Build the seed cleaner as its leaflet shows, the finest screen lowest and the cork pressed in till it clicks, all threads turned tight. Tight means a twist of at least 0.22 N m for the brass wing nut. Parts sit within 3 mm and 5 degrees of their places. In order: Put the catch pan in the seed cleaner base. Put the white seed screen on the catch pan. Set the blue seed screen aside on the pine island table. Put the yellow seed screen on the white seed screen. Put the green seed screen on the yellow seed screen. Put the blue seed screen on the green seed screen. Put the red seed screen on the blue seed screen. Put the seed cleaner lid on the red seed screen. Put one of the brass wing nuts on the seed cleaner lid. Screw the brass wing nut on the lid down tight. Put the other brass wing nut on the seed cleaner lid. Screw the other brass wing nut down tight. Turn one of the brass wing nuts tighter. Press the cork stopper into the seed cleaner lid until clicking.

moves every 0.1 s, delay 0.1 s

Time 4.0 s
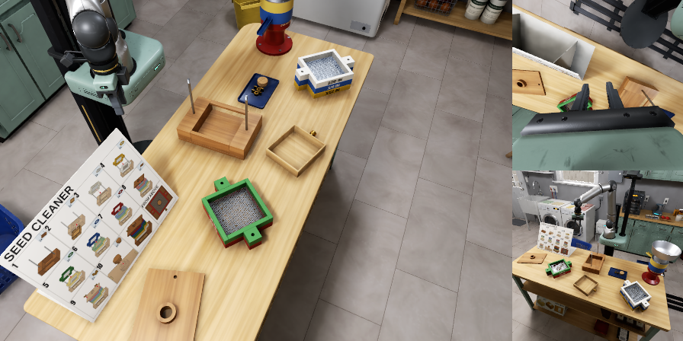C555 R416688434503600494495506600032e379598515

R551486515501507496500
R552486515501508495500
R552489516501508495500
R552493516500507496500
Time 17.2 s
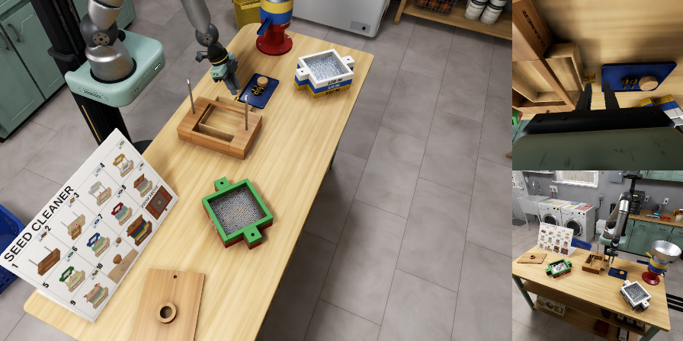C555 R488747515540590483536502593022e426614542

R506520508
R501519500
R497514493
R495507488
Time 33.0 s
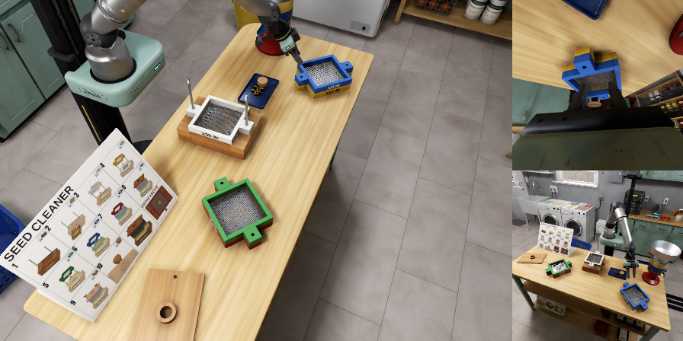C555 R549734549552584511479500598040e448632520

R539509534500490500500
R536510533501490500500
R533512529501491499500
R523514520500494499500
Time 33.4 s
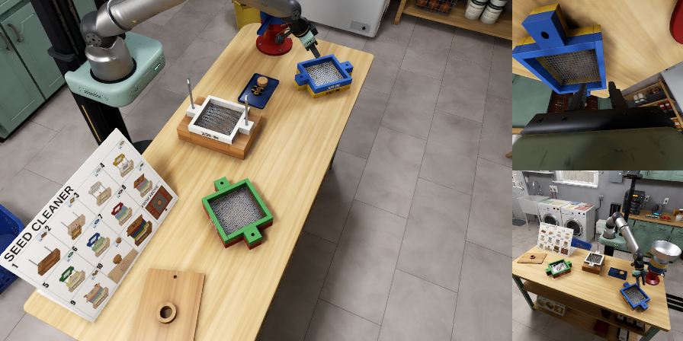C555 R565739563550584519465500594040e460651521

R511516511500497499500
R504512504
hold
hold
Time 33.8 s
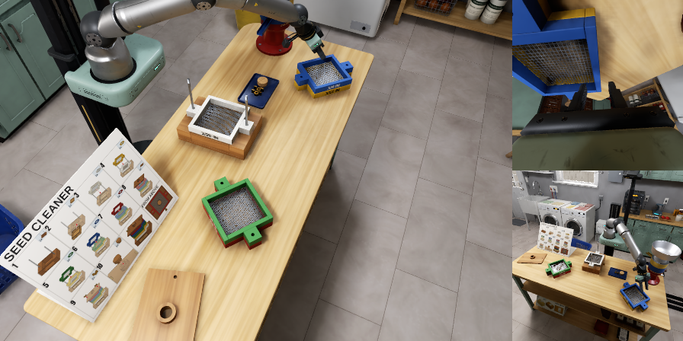C555 R568744566550584520463500593040e463657523

hold
R500501500
R500504500
R500509500
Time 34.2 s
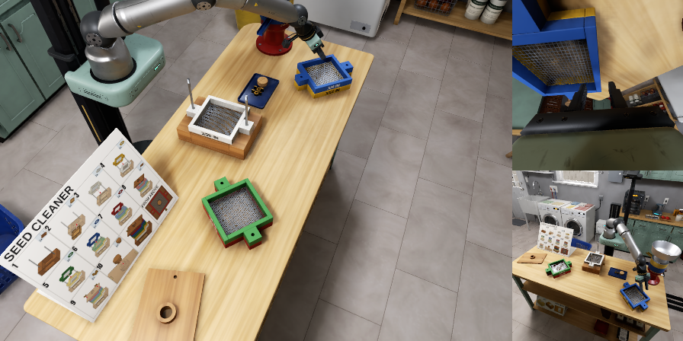C555 R568745566550584520463500593040e463657523

R500514500
R499517500
R499515499
R500510500
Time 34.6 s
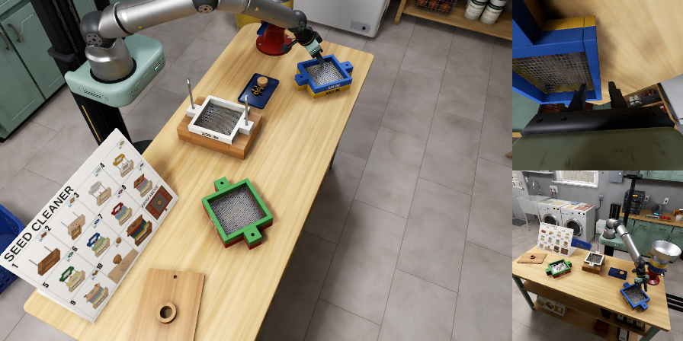C555 R568751565550584520463500593040e464660524

R500505500
hold
hold
R500500500500500500460
hold
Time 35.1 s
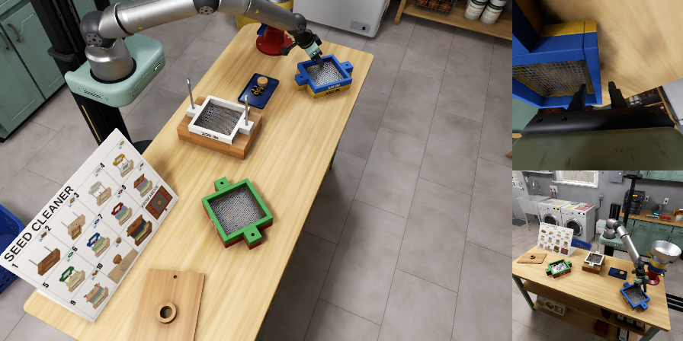C555 R568752565550584520463500593040e464661524

hold
hold
R500499500
R500493500
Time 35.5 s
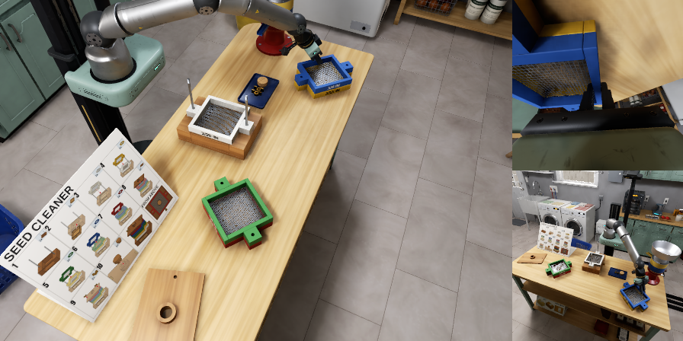C555 R568752565550584520463500593012e464661524

R500486498
R498482488500503500500
R497483476500506500500
R495489463500510500500
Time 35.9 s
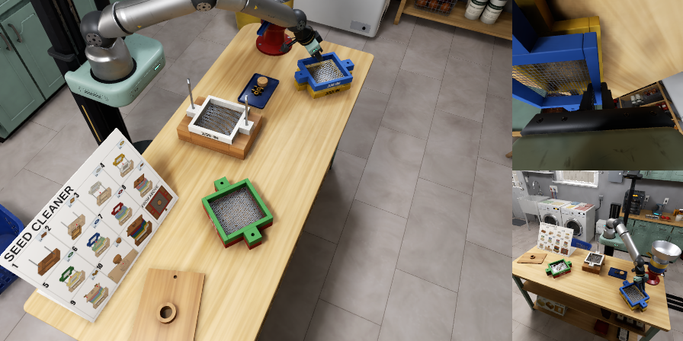C555 R568747562551584519466500594012e463657523

R493496453499513500500
R493499449499514500500
R493500448499514500500
R492501449500514500500
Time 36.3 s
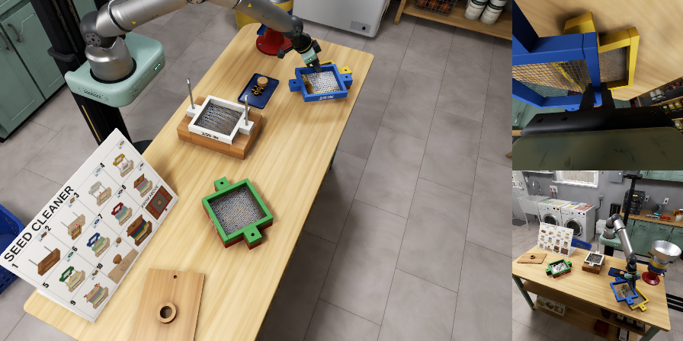C555 R565745541554584508485500599012e459649518

R492502450500514500500
R493509451499514500500
R494517456499513500500
R495523469499510500500
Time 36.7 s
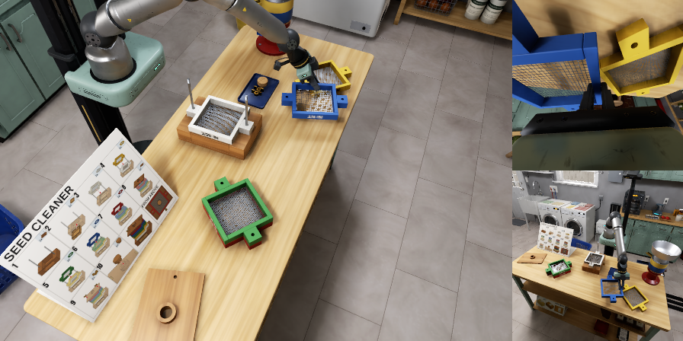C555 R562748519554584497507500600012e456645516

R497523482499506500500
R499520493
R499516498
R500508500
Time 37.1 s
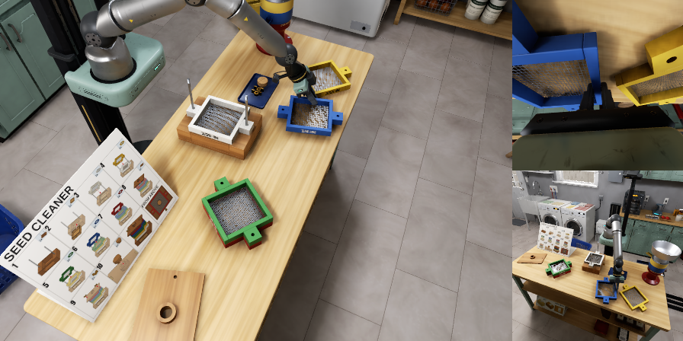C555 R560758512554584492514500599012e459650517

hold
hold
R499500500500500500518
hold
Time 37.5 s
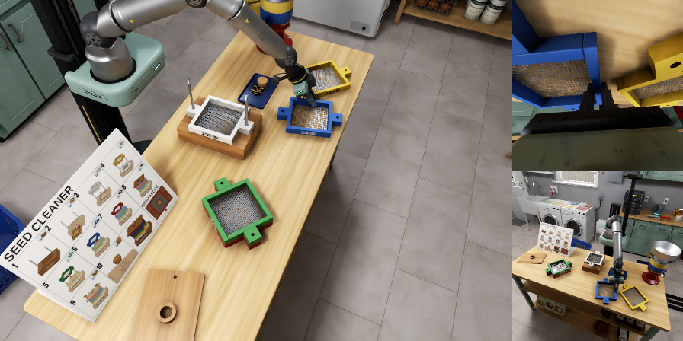C555 R560759512554584492514500599030e460651517

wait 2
R500499500
R500492500
R501484502
R502477511500497500500e493489493
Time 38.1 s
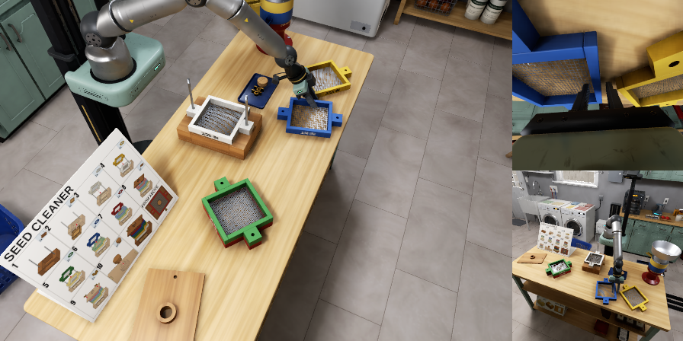C555 R560757512554584492514500599030e459649517

R504475523500493501500e493489493
R505483537500489501500
R508492550500486501510
R508498555500485502500
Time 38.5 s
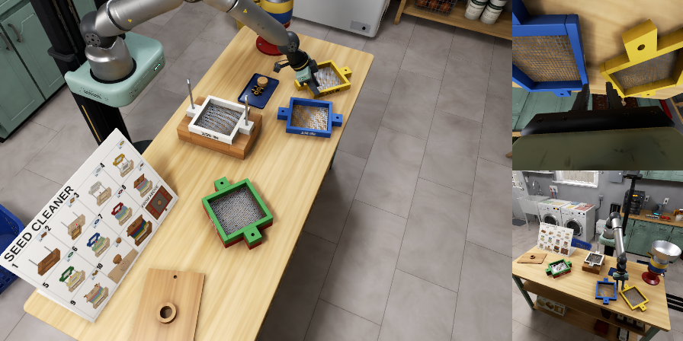C555 R562748525554584499501500600030e458647517

R508497555500485502500
R508497556500484501500
R508497555501484501500
R507499549500486501500
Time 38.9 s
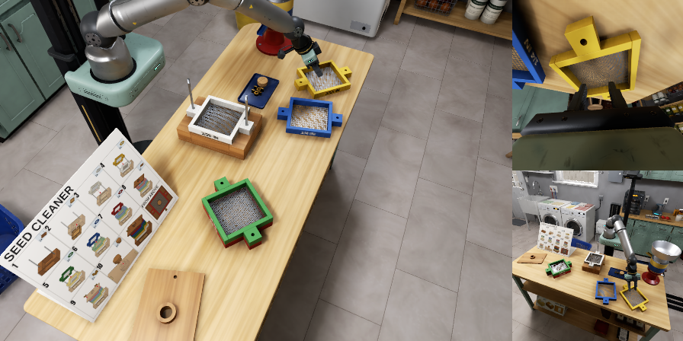C555 R565747547551586510480501598040e460652519

R506502542500488501500
R504508528500492500500
R502513511500497500500
R500509503
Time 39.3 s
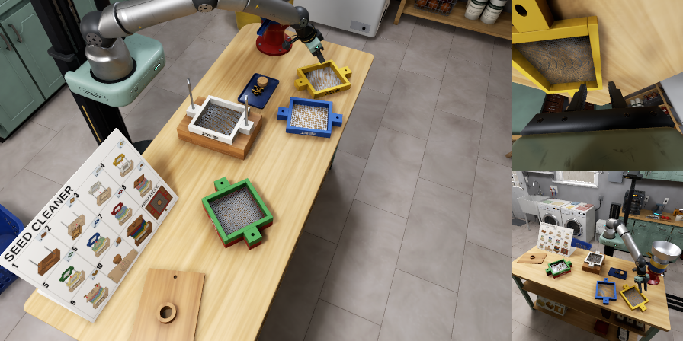C555 R568749565547586518463501593040e464661524

hold
R500501500
hold
R500500500
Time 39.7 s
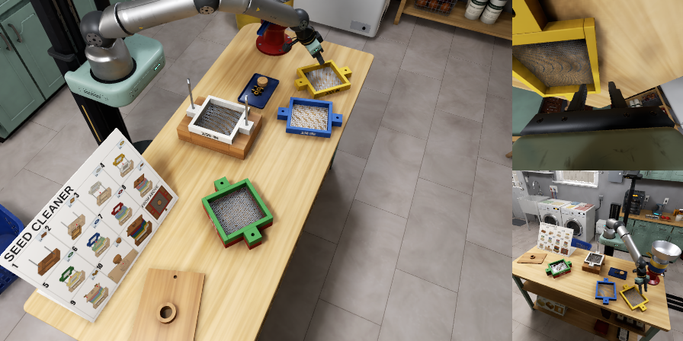C555 R568751566547586518463500593040e464661525

hold
hold
hold
R500499499
hold
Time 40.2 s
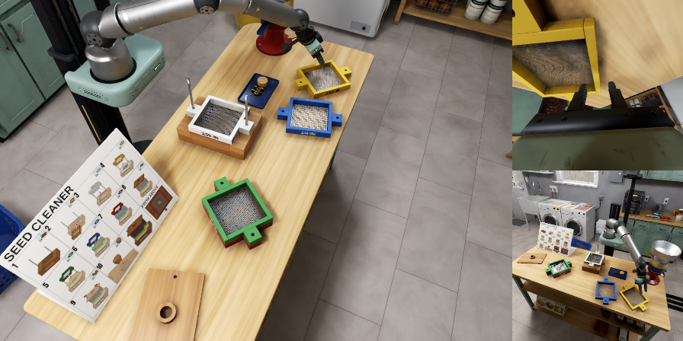C555 R568750566547586518463500593040e464661525

R500500500
hold
R500503500
R500507500
R500512500
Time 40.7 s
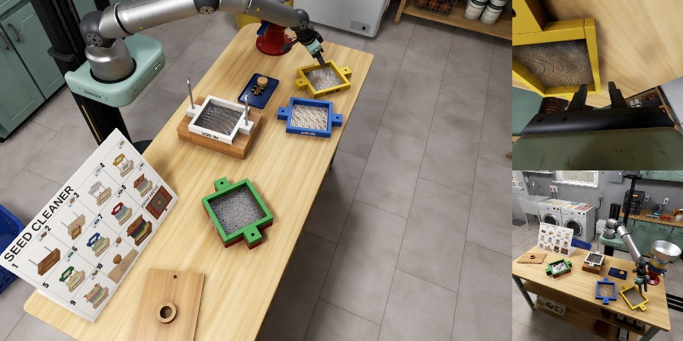C555 R568751565547586518463500593040e464661525

R500515500
R500516499
R500514499
R501508500
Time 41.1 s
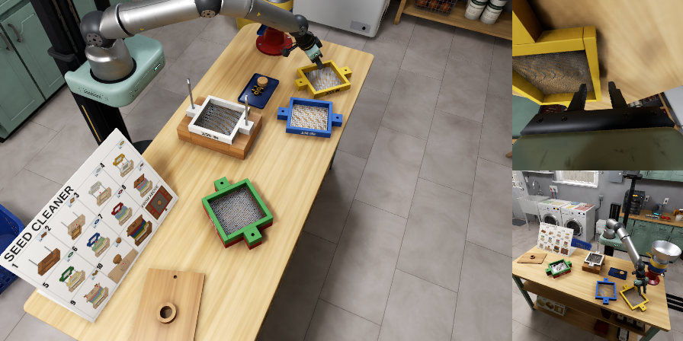C555 R568758565547586518463500593040e466666525

hold
R500501500
R499501499501499500460
hold
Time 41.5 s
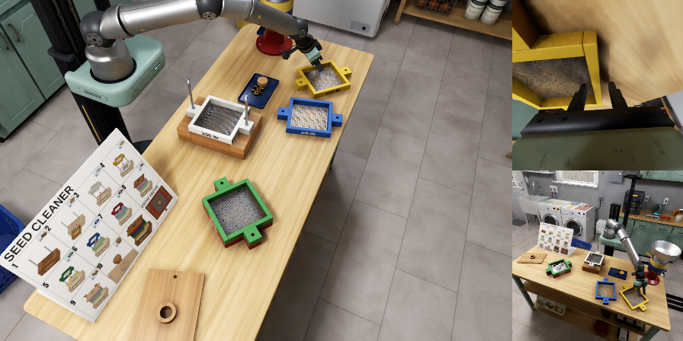C555 R568759565547586519463500593040e466667525

R500500500500500500500
hold
R500498500
R500492499
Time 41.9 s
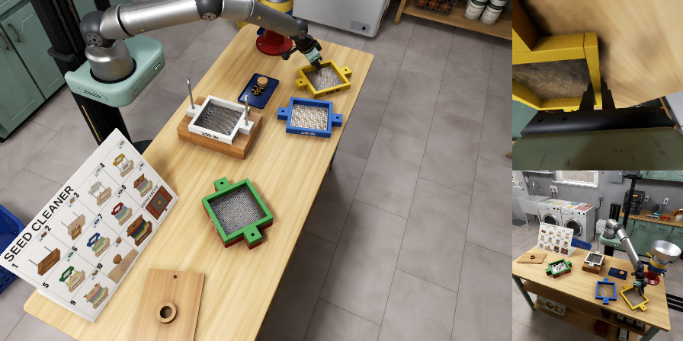C555 R568759565547586519462500593012e466666525

R498483498500501500500
R491474492500503500500
R482467484499505500500
R474466477499507500500e479454488
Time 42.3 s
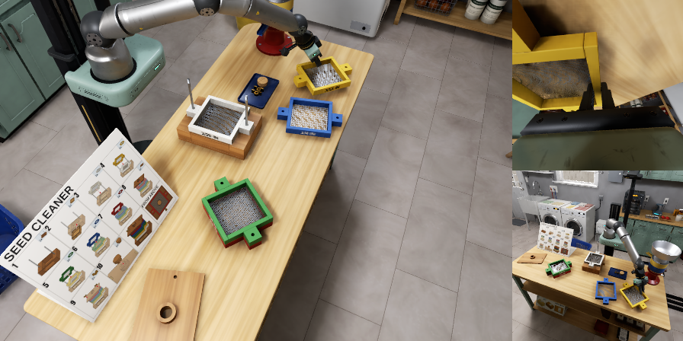C555 R566753564547586519464499593012e464660523

R470469473500508500500e475454488
R468471471500508500500
R467471471499508501500
R467471471500509501500
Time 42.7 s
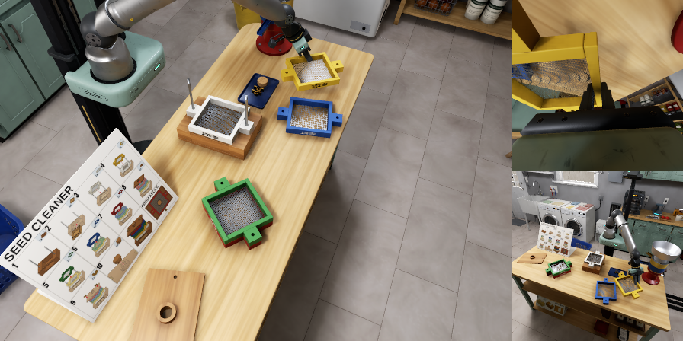C555 R554739552550586513475500597012e453639519

R468472471500509500500
R467471471499509500500
R467471472499509501500
R468471471500508501500
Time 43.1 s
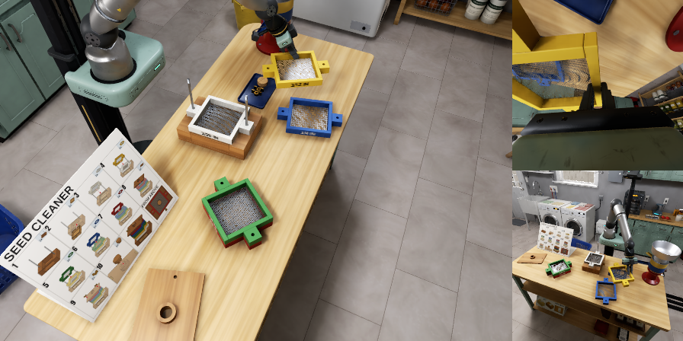C555 R539726540551586506489500599012e438622518

R468471470500508500500
R467471471499509500500
R467471472499509501500
R467471471500509501500
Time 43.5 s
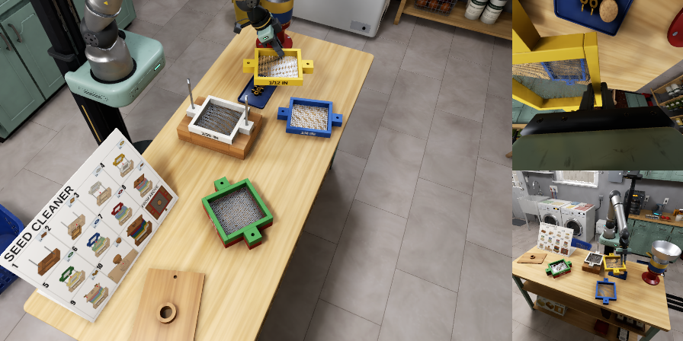C555 R523711525551586498504500600012e417608516

R467471471500509500500
R466474471500508500500
R465478470499508501500
R463484467499509501500
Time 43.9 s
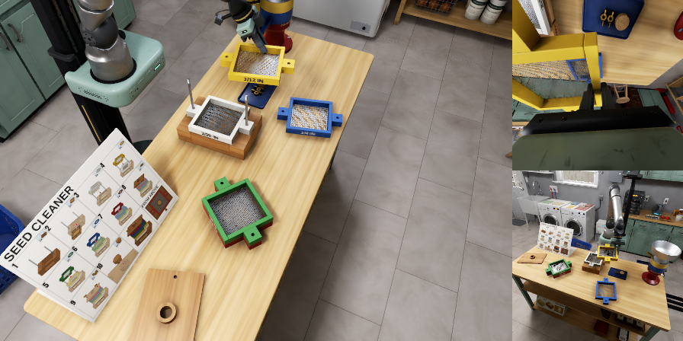C555 R508699512550586492517499598012e399601518

R461490467500509501500
R461495467500509500500
R463499468500508500500
R471507475499506501500
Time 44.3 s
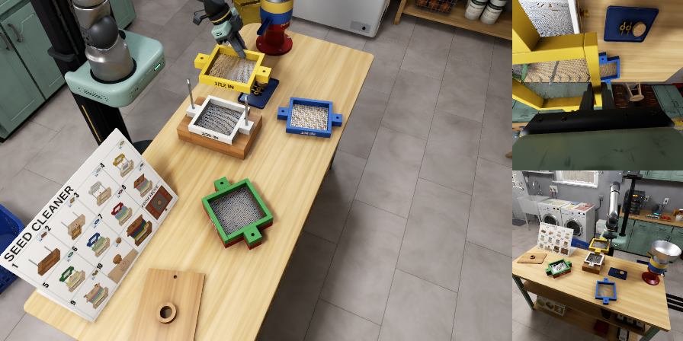C555 R493696499549586486529499596012e388598522

R482514484499504501500
R492516492
R497515497500501500500
R499509500
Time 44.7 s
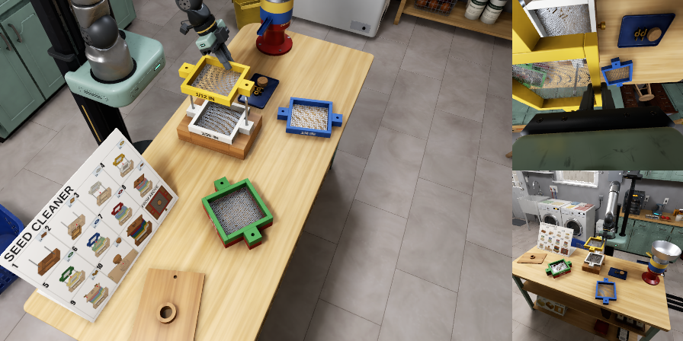C555 R484701491547586482536500593012e386598522

hold
R500499500
hold
hold
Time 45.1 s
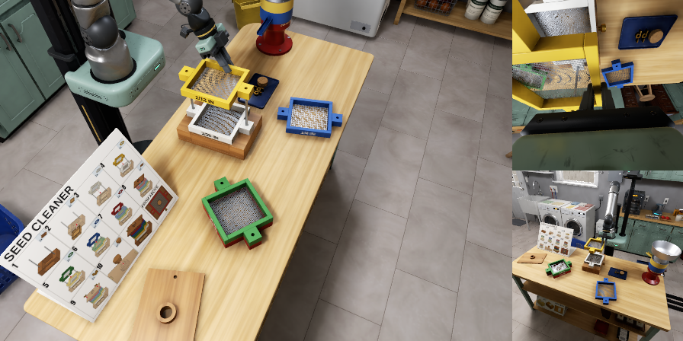C555 R484703491547586482536500593012e386598521

hold
R499501500
R500503500499500500500
R500504500
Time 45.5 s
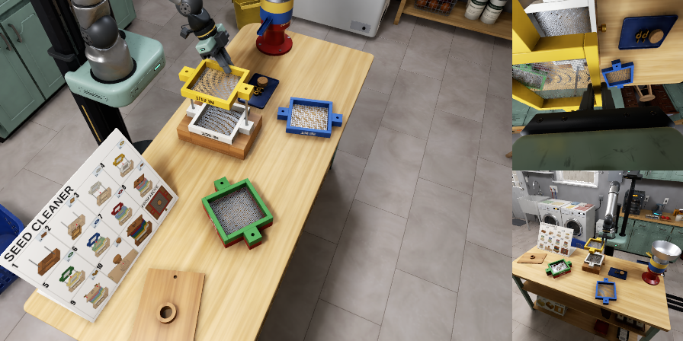C555 R483704491547586482536500593012e386598521

R500504500
R499504500
R499505500
R500505500
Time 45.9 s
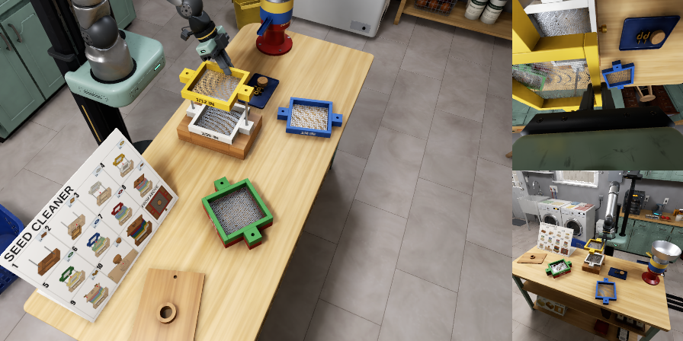C555 R484705491547586482536500593012e387598521

R500505500
R500504500
R500504500
R500504500
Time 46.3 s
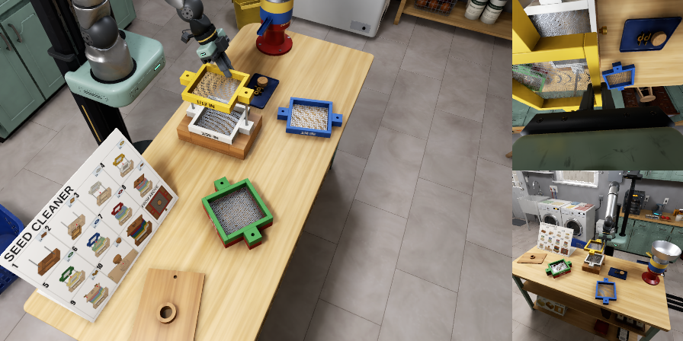C555 R484708491547586482536500593012e389599520

R500503500
R499502499
R499502499
hold
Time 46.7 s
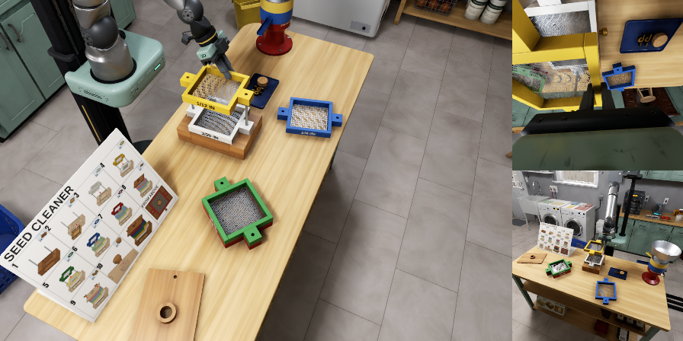C555 R483709491547586482536500593012e390599519

R500500500
hold
hold
R500506500
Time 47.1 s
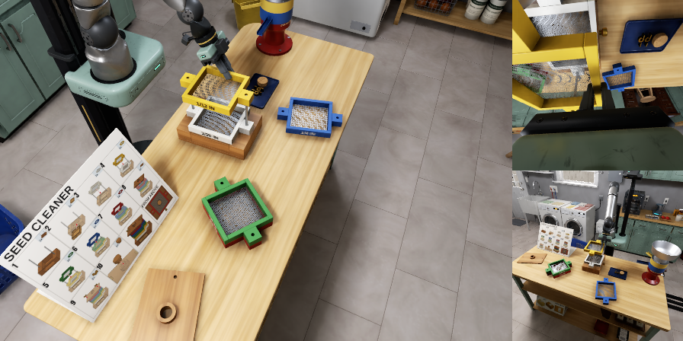C555 R483710491547586482536500593012e390599519

R500514500
R500520499
R500524499
R500525500
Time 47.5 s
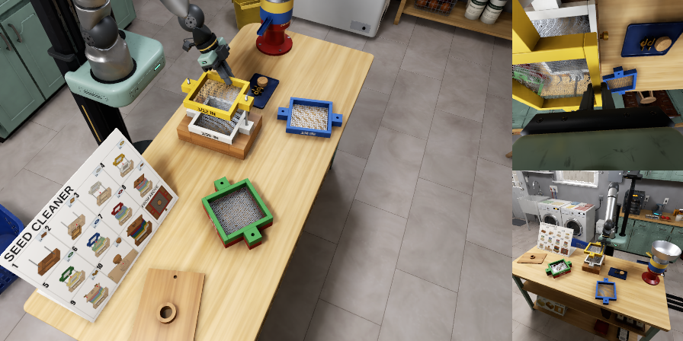C555 R484717491547586482536500593012e394600518

R500525500
R499526500
R499526500
R500523500
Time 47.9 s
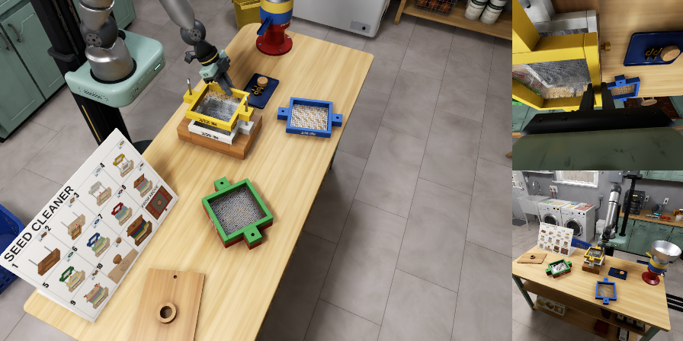C555 R483730492547586482536500593012e410604523

R500520500e527511518
R500515499
R500509500499500500500
R499504499
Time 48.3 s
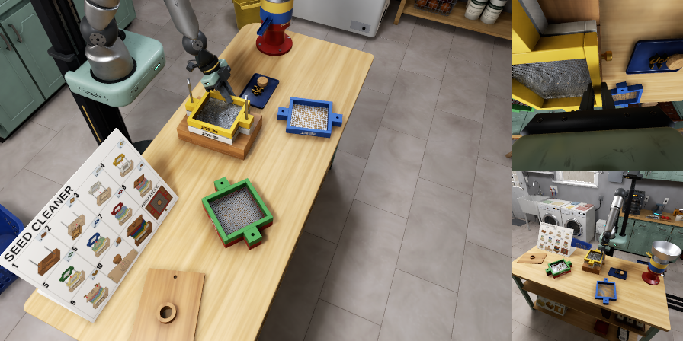C555 R484737491547586482536500593012e419608529

hold
hold
hold
hold
hold
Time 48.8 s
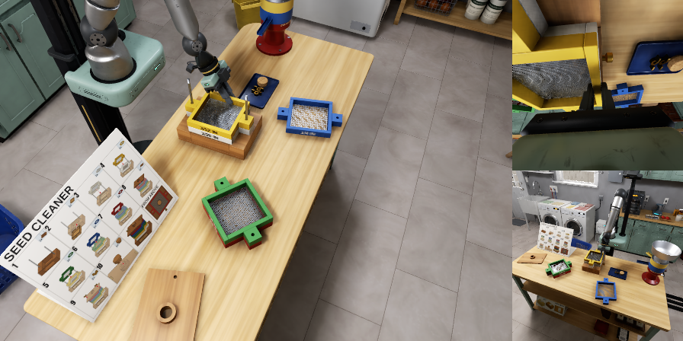C555 R483738491547586482536500593012e419608529

R500500500
R500501500
hold
hold
R501501500500500500516
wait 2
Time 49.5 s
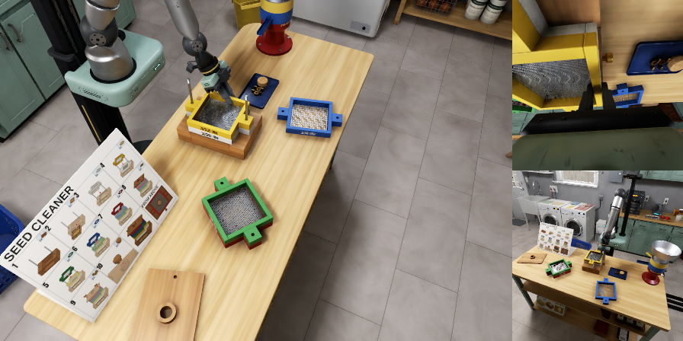C555 R484738491547586482536500593028e419608528

hold
R500498500
R500492500
R499484500
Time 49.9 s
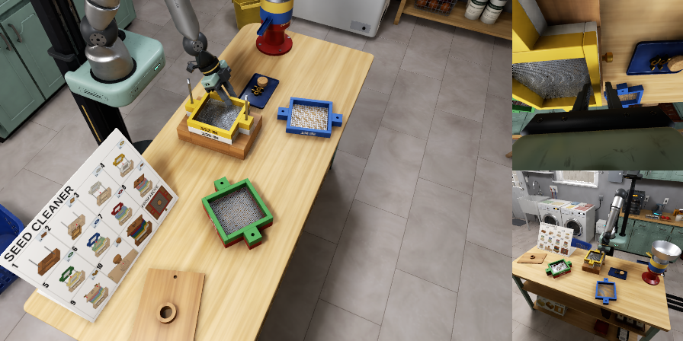C555 R484736492547586482536500593028e418608528

R499479500
R500477500
R501476500
R500476499
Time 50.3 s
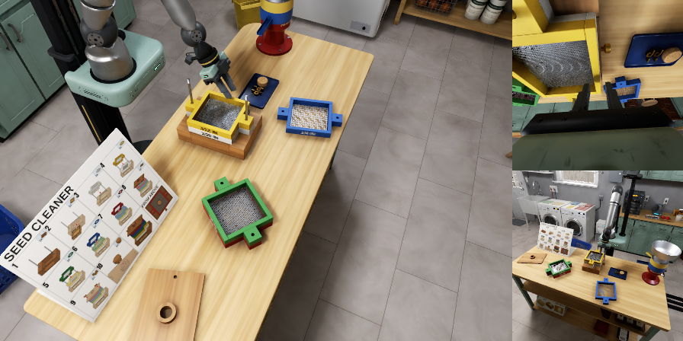C555 R484726492547586482536500593028e406603521

R500476497
R500476497
R499478494500501500500
R499484479501504500500
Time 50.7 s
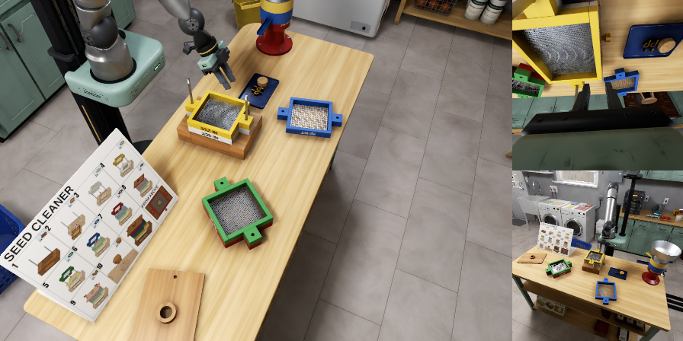C555 R483717490547586481536501593028e397600516

R499490463501507500500
R498497453500508500500
R497501449500508500512
R496505447500509500500
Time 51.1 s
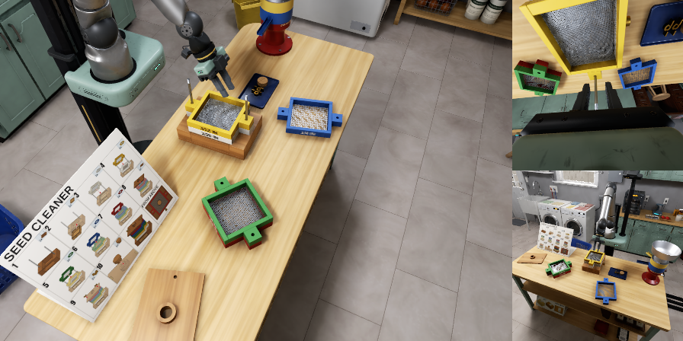C555 R482713470544586476547500588039e395601509

R496508446500510500500
R497511448500509500500
R497514449500509500500
R496515449500509500500
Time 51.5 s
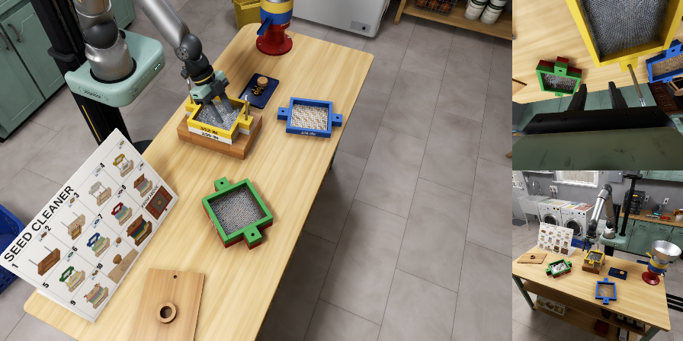C555 R481717450541587471558500582040e399604501

R497515450499509500500
R497515449499510500500
R497515450500509500500
R496516450500509500500
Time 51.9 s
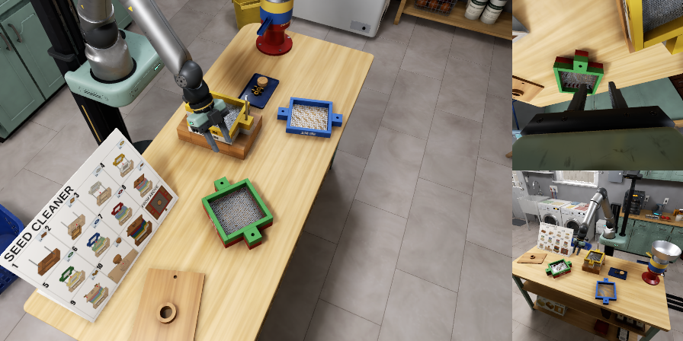C555 R480725424536587465570500572040e407612486

R496516449500509500500
R497515450500509500500
R497515450499509500500
R497516450499509500500
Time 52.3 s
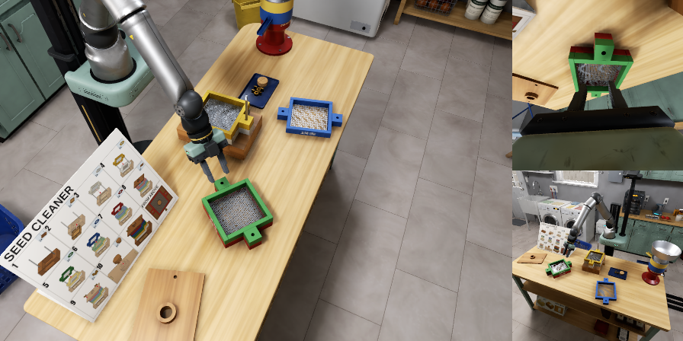C555 R478731404531587462578500562040e411620476

R497516451500509500500
R496517454500509500500
R498518463499507500500
R500518479
